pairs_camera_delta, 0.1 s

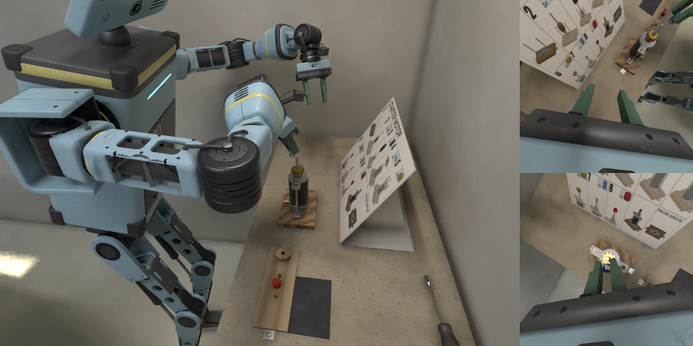R 89 -70 889, 47 57 68, 50 46 -73, 14. L 190 -244 1066, 16 99 7, -98 16 -7, 43. Base. Camera 695, -9 -82 -57

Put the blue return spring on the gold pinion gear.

R: position x=+4 y=+1 z=+2 rotation rx=+0.0 ry=+0.1 rz=+0.0 grip=-14 | L: position x=+0 y=+0 z=+0 | base forward=+0 left=+0 turn_left=+0.0
